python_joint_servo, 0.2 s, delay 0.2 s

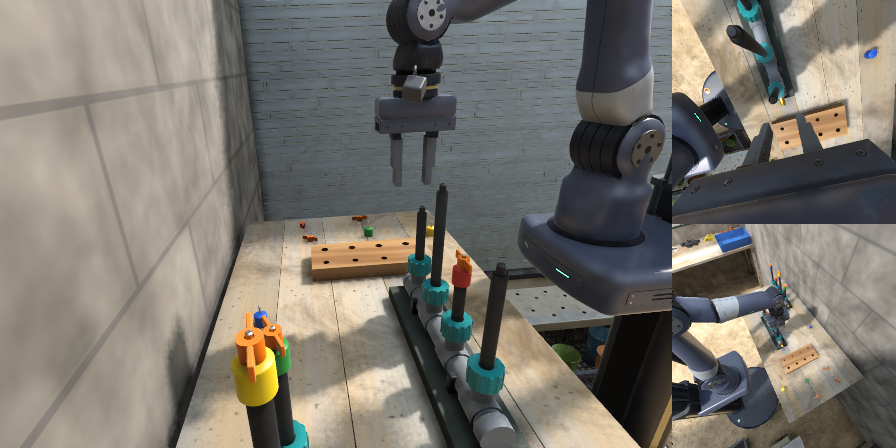R joints -10 21 89 0 70 101, 460 76 233, 0 1 -100, 100 -1 0, 36. Torso joints 514. Base. Camera 628 636 401, -7 -92 -39, -99 10 -4
arm.servo_j([-0.183, 0.364, 1.557, 0.007, 1.223, 1.759])
arm.gripper.move(0.036)
torso.move(0.514)
base.move(0.000, 0.000, 0.000)

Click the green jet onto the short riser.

arm.servo_j([0.068, 0.446, 1.650, 0.000, 1.048, 1.511])
